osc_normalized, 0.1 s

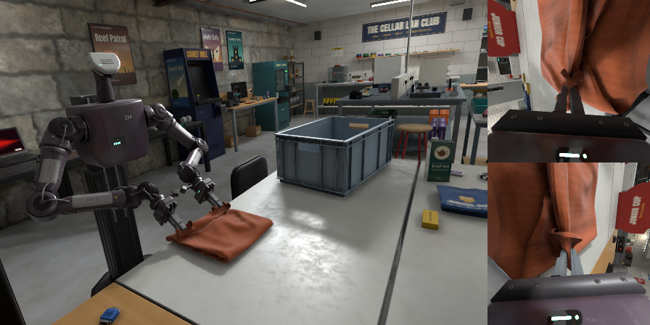R 542 -86 52, 82 0 -57, 57 0 82, 7. L 541 129 51, 82 0 -57, -57 0 -82, 7. Base. Camera 1327 -702 589, -58 76 -30, 81 59 -8

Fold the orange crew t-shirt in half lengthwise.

[0.000, 0.000, 0.000, 0.000, 0.000, 0.000, 0.90, 0.000, 0.000, 0.000, 0.000, 0.000, 0.000, 0.93, 0.000, 0.000, 0.000]
